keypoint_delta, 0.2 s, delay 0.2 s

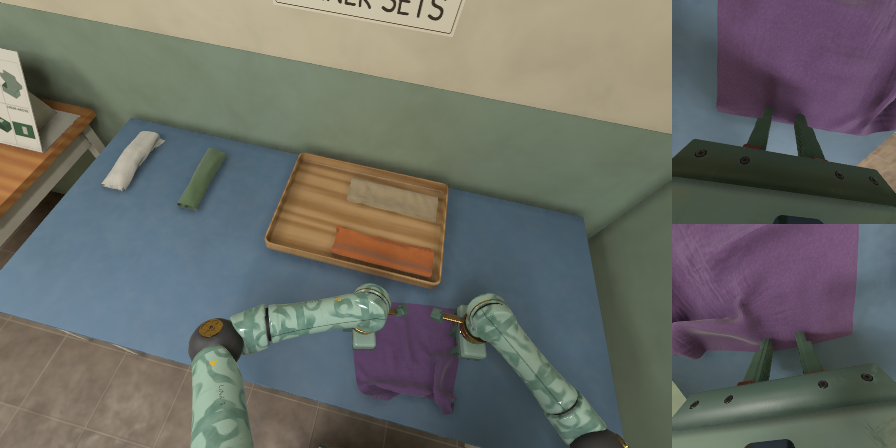R 342 855 196, 0 100 -1, 10 1 99, 33. L 101 855 214, 1 100 1, 0 1 -100, 32. Base. Camera 874, 4 85 53, 100 -5 0

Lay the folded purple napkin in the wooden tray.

R500502500500500500501500500 L500502500500500500500500500 B500500500
